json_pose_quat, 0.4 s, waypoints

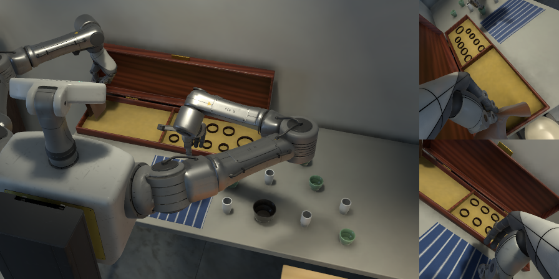R 504 -175 133, -9 0 -100, 100 1 -9, 38, tips 14 23 134, 25 78 136, 6 78 135, -11 78 132. L 707 242 167, 0 42 -91, -1 91 42, 0, tips 17 -44 134, 26 -55 136, 5 -51 136, -11 -51 131. Base. Camera -617 -496 1382, 68 16 -72, 24 -97 2
{"right": {"position": [0.504, -0.175, 0.133], "rotation": [0.031, -0.704, -0.709, 0.029], "gripper": 0.038, "thumb": [0.014, 0.023, 0.134], "index": [0.025, 0.078, 0.136], "middle": [0.006, 0.078, 0.135], "ring": [-0.011, 0.078, 0.132]}, "left": {"position": [0.707, 0.242, 0.167], "rotation": [0.001, 0.003, -0.976, -0.218], "gripper": 0.000, "thumb": [0.017, -0.044, 0.134], "index": [0.026, -0.055, 0.136], "middle": [0.005, -0.051, 0.136], "ring": [-0.011, -0.051, 0.131]}, "base": [0.000, 0.000, 0.000]}

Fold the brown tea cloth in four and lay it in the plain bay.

{"right": {"position": [0.504, -0.175, 0.132], "gripper": 0.039}, "left": {"position": [0.707, 0.215, 0.145], "rotation": [0.004, 0.011, -0.972, -0.234], "thumb": [0.022, -0.079, 0.116], "index": [0.019, -0.031, 0.125], "middle": [0.005, -0.040, 0.129]}}
